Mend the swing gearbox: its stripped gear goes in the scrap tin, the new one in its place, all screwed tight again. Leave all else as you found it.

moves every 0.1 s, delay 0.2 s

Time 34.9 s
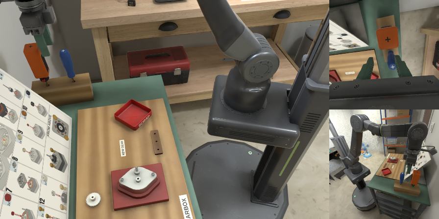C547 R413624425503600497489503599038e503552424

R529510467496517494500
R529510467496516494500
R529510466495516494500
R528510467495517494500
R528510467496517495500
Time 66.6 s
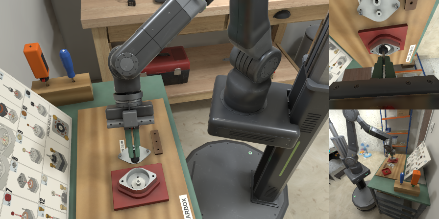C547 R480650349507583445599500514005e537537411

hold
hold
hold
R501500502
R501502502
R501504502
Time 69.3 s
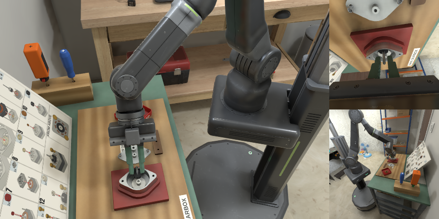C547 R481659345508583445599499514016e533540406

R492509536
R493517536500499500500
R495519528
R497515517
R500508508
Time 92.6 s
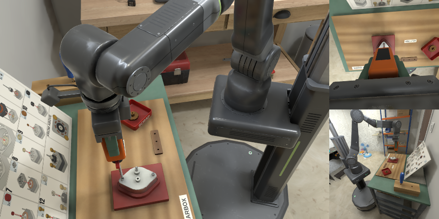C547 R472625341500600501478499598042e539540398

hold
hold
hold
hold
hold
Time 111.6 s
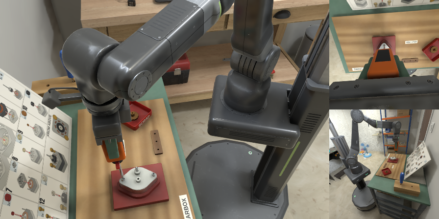C547 R471626340498600500478500598042e540540398

R501499500500500501500
hold
R501498501499500501500
R502498501499500502500
R502499501
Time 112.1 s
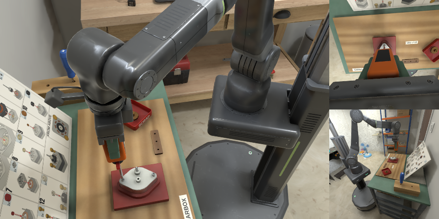C547 R472626340497600499478500598042e541540398

hold
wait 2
R501499501500500500500
hold
R500501501
R500504501
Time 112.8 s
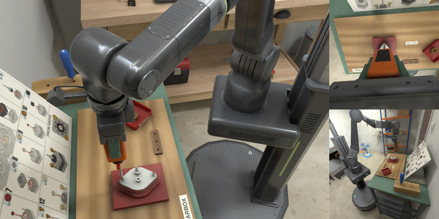C547 R472626340495600499478500598042e541539399

R500506501
R500508501
R500509501
hold
R500510501
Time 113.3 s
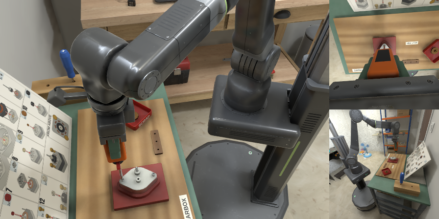C547 R472626340495600499478500598042e541539399

hold
hold
hold
hold
hold
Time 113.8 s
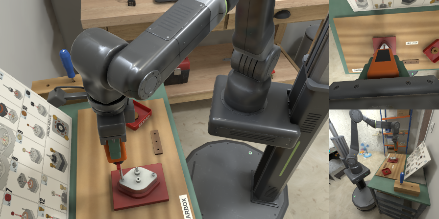C547 R472626340495600499478500598042e541539399

hold
hold
hold
hold
R500509501
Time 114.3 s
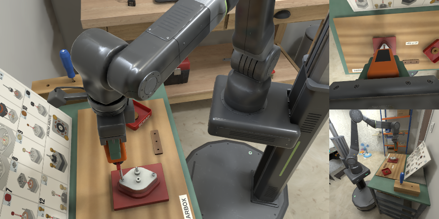C547 R472627340495600499478500598042e541539399

hold
R500509501
hold
R499509501
R499509501
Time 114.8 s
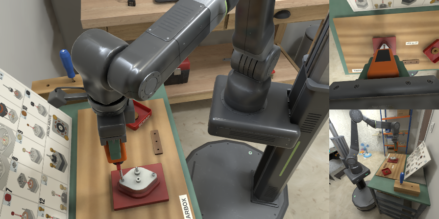C547 R472627340495600499478500598042e541539399

hold
R500509501
hold
hold
hold
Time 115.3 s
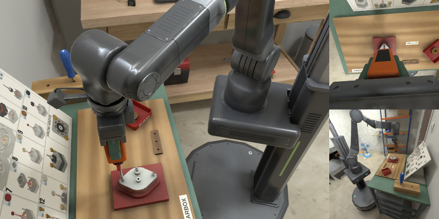C547 R472627340495600499478500598042e541540398

hold
R500509501
hold
hold
hold
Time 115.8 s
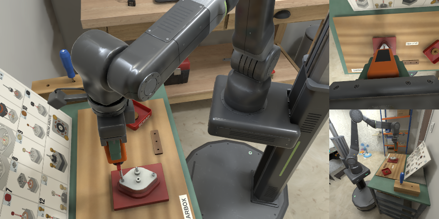C547 R472627340495600499477500597042e541540399

hold
hold
R499508501
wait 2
R500507501500499500500
R500505501500497500500
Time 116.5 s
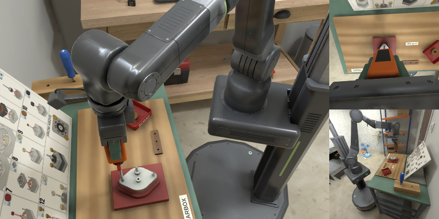C547 R472627340495600499476500597042e541540399

R500502501
R500499501500499500500
R500496501
R501491501
R501483502
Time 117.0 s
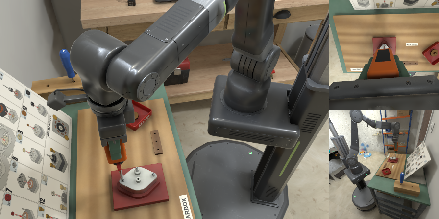C547 R472627340496600499474500596042e541540399

R504478502
R517479504500501500500
R531483506500502500500
R540491508500503501500
R540499509500503500500
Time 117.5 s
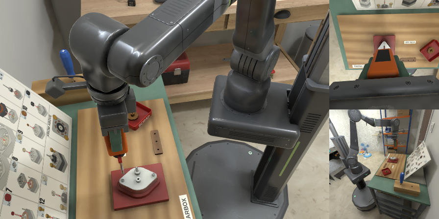C547 R475619341496600499474500597042e544537402

R528507507500502500500
R513511503
R504508501
hold
hold
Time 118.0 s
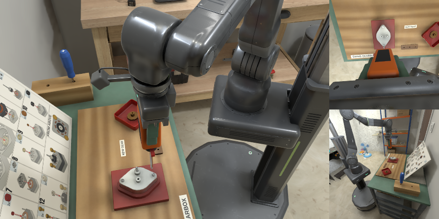C547 R491620344494600499478500598042e554533410

hold
R500500501
R501507501
R501514501
R501512500
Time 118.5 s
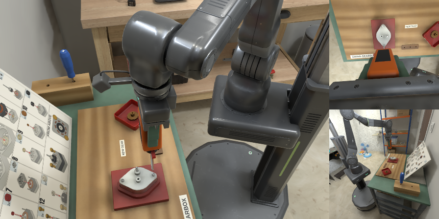C547 R491621344495600499478500598042e554533410

R500507501
R500505501
R500507501
R500507501500501500500
R499508501
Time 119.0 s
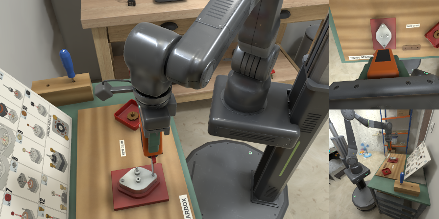C547 R492626344495600499478500598042e553534408

hold
hold
hold
hold
hold
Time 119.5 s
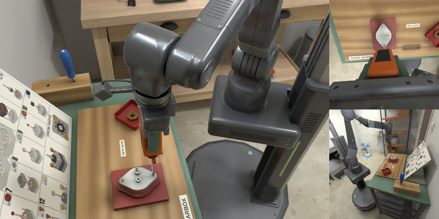C547 R491626344495600499479500598042e553534408

hold
hold
hold
R500507501
hold
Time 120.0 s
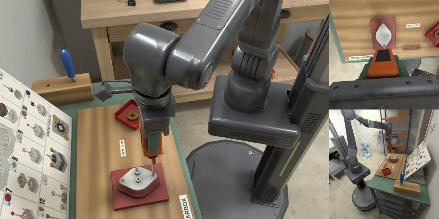C547 R491626344495600499479500598042e553534408

R500508501
hold
hold
hold
hold
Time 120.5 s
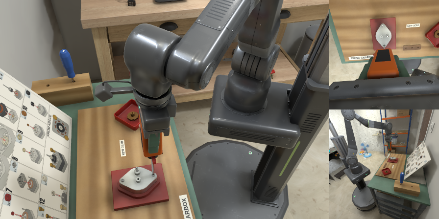C547 R492627344495600499479500598042e553534408

R500508501
hold
hold
R499508501
hold
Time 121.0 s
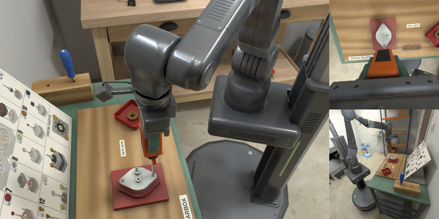C547 R492627344495600499479500598042e553534408

hold
R500508501
hold
R500508501
hold
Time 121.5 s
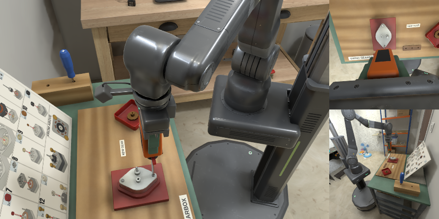C547 R491627344495600499478500598042e553534407

hold
hold
hold
hold
hold
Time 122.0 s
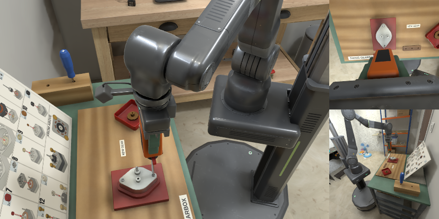C547 R491627344495600499477500597042e553534407

hold
hold
R500509501
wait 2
R500507501500499500500
R500505501500497500500
R500501501500497500500
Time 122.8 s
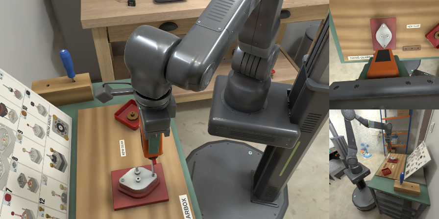C547 R491627344495600499477500597042e553534407

R500498501
R500494501
R500490501
R501481502
R499473503
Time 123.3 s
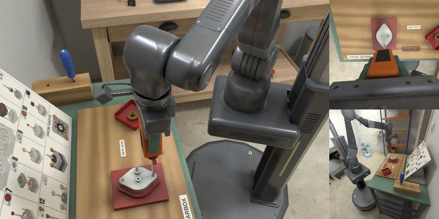C547 R491627344495600499474499596042e553534408

R491472510
R481476518
R472486528
R466496534500501500500
R463501536
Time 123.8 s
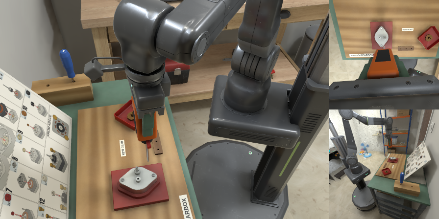C547 R487615348495600499474500596042e554533412

R463502536500501500500
R463502536
R463502536
R463502535
R464501536500501501500
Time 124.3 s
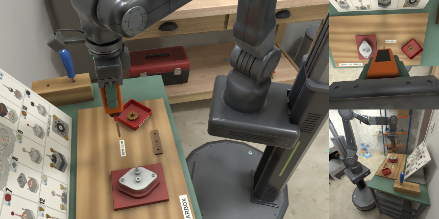C547 R467615367496600499475500597042e546534414

R464501536
R464501536500501500500
R463502535
R464502536
R464501536
